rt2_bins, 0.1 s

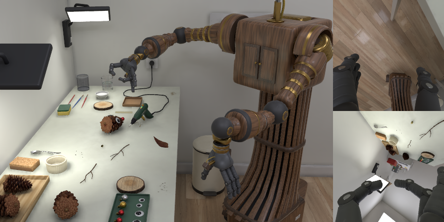R 643 -481 299, 91 27 -32, -40 78 -49, 23, tips 0 -22 129, 23 102 129, 0 20 131, -23 102 129. L 699 237 62, 0 0 -100, 0 -100 0, 126, tips 0 76 145, 23 -74 147, 0 -74 147, -23 -74 147. Camera 1638 986 860, -62 -68 -39, -74 67 0

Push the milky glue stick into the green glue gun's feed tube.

0 128 123 123 130 119 122 209 128 128 128 128 128 128 128 128 128 128 128 128 128 128 128 128 128 128 0 128 128 128 128 128 128 128 128 128 128 128 128
